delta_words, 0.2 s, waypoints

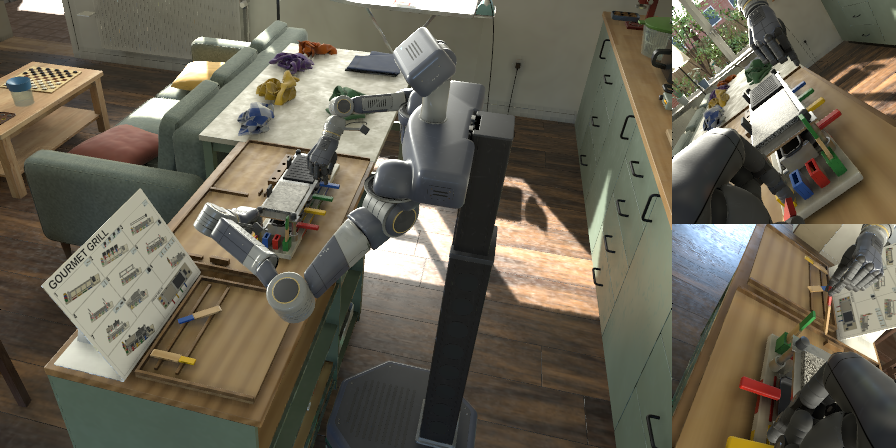R -7 993 1640, 0 100 0, -51 0 -86, 0, tips 21 44 80, 18 45 123, 6 43 75, -10 40 66, -23 39 59. L -198 1009 1358, 15 95 27, -31 30 -90, 4, tips 15 -33 124, 16 -59 125, 7 -45 63, -10 -42 56, -22 -41 51. Base. Camera 1154, 2 58 82, 100 -3 0

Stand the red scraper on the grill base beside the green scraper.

R right 0t501500499i499503501m500500500r500500500l500501500 L right 9 up 13 away 18 tipnear 1 cw 2 tipright 9 close 4t501490497i501510497m500500500r500500500l500500500 B500500500
